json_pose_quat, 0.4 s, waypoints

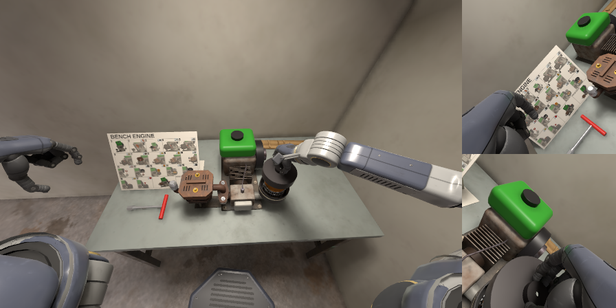R 489 -149 265, 1 -1 -100, 95 30 0, 29, tips 16 25 124, 21 68 126, 4 70 126, -13 63 121, -28 65 109. L 297 434 423, 0 -1 -100, -98 18 0, 44, tips 15 -6 120, 15 -88 122, 7 -44 74, -10 -40 66, -21 -39 59. Base. Head 5 47. Camera 112 7 730, 68 6 -73, 8 -100 0
{"right": {"position": [0.489, -0.149, 0.265], "rotation": [0.004, 0.593, 0.806, -0.002], "gripper": 0.029, "thumb": [0.016, 0.025, 0.124], "index": [0.021, 0.068, 0.126], "middle": [0.004, 0.070, 0.126], "ring": [-0.013, 0.063, 0.121], "little": [-0.028, 0.065, 0.109]}, "left": {"position": [0.297, 0.434, 0.423], "rotation": [0.004, 0.642, -0.767, 0.001], "gripper": 0.044, "thumb": [0.015, -0.006, 0.120], "index": [0.015, -0.088, 0.122], "middle": [0.007, -0.044, 0.074], "ring": [-0.010, -0.040, 0.066], "little": [-0.021, -0.039, 0.059]}, "base": [0.000, 0.000, 0.000], "head": [0.082, 0.821]}

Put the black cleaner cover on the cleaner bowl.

{"right": {"position": [0.487, -0.150, 0.232], "rotation": [0.004, 0.589, 0.808, -0.002], "gripper": 0.015, "thumb": [0.015, 0.030, 0.123], "index": [0.021, 0.067, 0.125], "middle": [0.004, 0.066, 0.125]}, "left": {"gripper": 0.045, "index": [0.015, -0.087, 0.121], "middle": [0.007, -0.043, 0.074]}}
